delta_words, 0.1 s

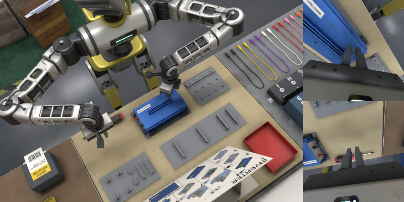R -263 1035 389, 0 100 0, -85 0 -53, 11. L 7 1084 602, 0 100 0, 37 0 93, 14. Base. Camera 1155, -6 89 46, 100 7 0

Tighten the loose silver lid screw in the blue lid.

R right 0 L right 0 tipaway 0 B500500500
